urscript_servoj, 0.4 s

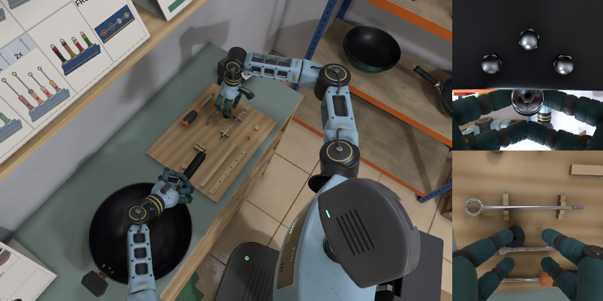R joints 68 80 -74 88 -87 84 109, 445 -467 89, -1 11 -99, 21 97 11, 30, tips 18 -23 131, 19 23 131, -19 23 131, -19 -23 131. L joints 73 17 -96 70 -27 47 -1, 465 -137 114, -24 -90 -37, 97 -26 0, 19, tips 19 18 107, 19 -18 108, -19 -4 107, -19 4 106. Torso joints 725. Base. Camera 275 225 1090, 9 -46 -88, -93 -36 9
servoj([1.1891, 1.4036, -1.2959, 1.5418, -1.5166, 1.4584, 1.8996]) # right
rq_move(186) # right
set_thumb([0.018, -0.023, 0.131]) # right
set_index([0.019, 0.023, 0.131]) # right
set_middle([-0.019, 0.023, 0.131]) # right
set_ring([-0.019, -0.023, 0.131]) # right
servoj([1.2823, 0.2906, -1.6773, 1.2194, -0.4751, 0.8231, -0.0210]) # left
rq_move(211) # left
set_thumb([0.019, 0.018, 0.107]) # left
set_index([0.019, -0.018, 0.108]) # left
set_middle([-0.019, -0.004, 0.107]) # left
set_ring([-0.019, 0.004, 0.106]) # left
set_torso([0.725])
set_base([0.000, 0.000, 0.0000])

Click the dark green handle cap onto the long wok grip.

servoj([1.1917, 1.4015, -1.3076, 1.5677, -1.6308, 1.4586, 1.9702]) # right
set_thumb([0.019, -0.024, 0.131]) # right
set_index([0.019, 0.024, 0.131]) # right
set_middle([-0.019, 0.024, 0.131]) # right
set_ring([-0.019, -0.024, 0.132]) # right
servoj([1.2844, 0.2926, -1.6782, 1.2210, -0.4756, 0.8242, -0.0194]) # left
rq_move(245) # left
set_thumb([0.019, 0.001, 0.095]) # left
set_index([0.019, 0.007, 0.082]) # left
set_middle([-0.019, 0.016, 0.083]) # left
set_ring([-0.019, -0.015, 0.084]) # left
set_base([0.000, 0.000, 0.0001])
